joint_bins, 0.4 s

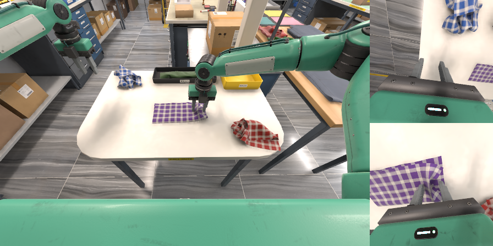R joints 105 24 -114 99 103 -68 67, 576 -65 23, 0 6 -100, 4 -100 -6, 41. L joints 102 52 -93 77 95 -98 25, 672 414 161, 0 0 -100, 0 -100 0, 41. Torso joints 524. Base. Head 0 52. Camera 131 1 488, 61 0 -79, 0 -100 0

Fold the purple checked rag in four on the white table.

130 132 127 130 128 124 126 98 128 128 128 128 128 128 128 95 128 128 128 128 128 128
